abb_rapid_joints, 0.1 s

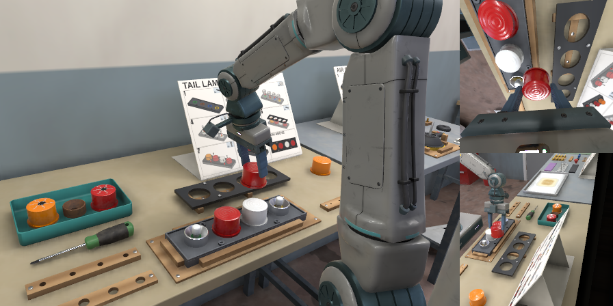R joints 23 9 16 113 -23 58 -84, 468 -121 986, 1 -30 -95, 100 0 1, 57. Torso joints 431. Base. Camera -117 388 1351, 74 -55 -40, -57 -82 6
MoveAbsJ [22.6,8.6,16.4,113.4,-23.3,58.0,-84.2], vmax, fine, tool0;
g_MoveTo 57.0;
Set_torso [430.6];
Set_base [0.0,0.0,0.0];

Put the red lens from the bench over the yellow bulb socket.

MoveAbsJ [23.2,7.8,16.1,114.5,-23.0,57.4,-85.1], vmax, fine, tool0;
g_MoveTo 47.2;
